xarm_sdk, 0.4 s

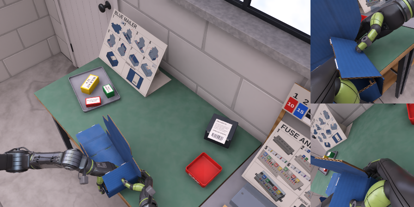R 508 -92 929, -22 95 -23, 93 13 -34, 61, tips 18 13 124, 20 86 125, 4 91 125, -13 95 121, -28 90 109. L 443 -56 872, -7 -35 -94, -95 30 -4, 75, tips 15 -2 124, 21 -92 125, 4 -92 125, -13 -92 121, -27 -93 108. Base. Camera 236 -542 2012, 43 47 -77, 74 -67 0
right.set_servo_cartesian([508.3, -91.9, 929.0, -124.1, -65.9, 44.5])
right.set_gripper_position(537)
right.move_thumb(18.3, 13.2, 124.0)
right.move_index(20.4, 86.4, 125.3)
right.move_middle(4.0, 91.2, 125.0)
right.move_ring(-12.6, 95.4, 121.3)
right.move_little(-28.2, 90.0, 108.8)
left.set_servo_cartesian([442.9, -56.2, 871.6, -177.7, -20.6, -108.5])
left.set_gripper_position(663)
left.move_thumb(15.1, -2.1, 124.2)
left.move_index(20.8, -91.7, 125.2)
left.move_middle(4.1, -92.2, 125.0)
left.move_ring(-12.7, -92.3, 121.1)
left.move_little(-27.4, -92.6, 108.0)
base.move(0.0, 0.0, 0.0)

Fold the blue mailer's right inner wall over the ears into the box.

right.set_servo_cartesian([504.7, -88.2, 925.5, -127.5, -67.0, 46.7])
right.set_gripper_position(540)
right.move_thumb(15.2, 11.2, 124.1)
right.move_index(21.4, 84.8, 124.9)
right.move_middle(4.3, 88.4, 124.9)
right.move_ring(-12.6, 94.5, 121.3)
right.move_little(-27.2, 90.6, 109.1)
left.set_servo_cartesian([441.9, -55.9, 865.7, -179.1, -20.7, -108.2])
left.set_gripper_position(650)
left.move_thumb(14.5, -3.3, 124.4)
left.move_index(20.8, -91.5, 125.2)
left.move_middle(4.2, -91.9, 124.7)
left.move_ring(-13.8, -92.1, 121.7)
left.move_little(-27.6, -93.6, 107.8)
